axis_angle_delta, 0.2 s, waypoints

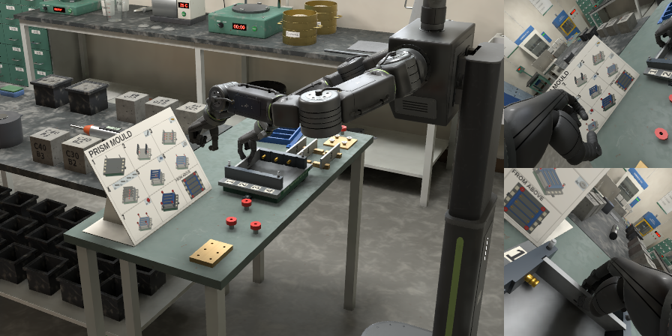R 635 -2 875, 2 -2 -100, 100 0 2, 3, tips 13 31 104, 19 47 105, 5 47 105, -9 36 47, -18 35 43. L 533 405 1080, 0 -1 -100, -97 26 0, 11, tips 14 -23 91, 14 -56 92, 6 -37 62, -8 -34 56, -18 -33 50. Base. Camera -427 1887 1815, 44 -80 -41, -88 -48 -1

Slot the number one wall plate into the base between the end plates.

right position: 0.0 0.0 -0.2; rotation: 0.10 -0.79 -0.60 0.1; gripper: 0.0; thumb: 0.0 0.9 -0.3; index: -0.1 -0.5 -0.1; middle: -0.1 -0.6 -0.3; ring: 0.0 0.0 0.0; little: 0.0 0.0 0.0
left position: 0.0 0.0 0.0; rotation: 0.73 -0.69 -0.01 0.1; gripper: 1.1; thumb: 0.0 0.0 0.0; index: 0.0 0.0 0.0; middle: 0.0 0.0 0.0; ring: 0.0 0.0 0.0; little: 0.0 0.0 0.0
base: 0.0 0.0 0.0
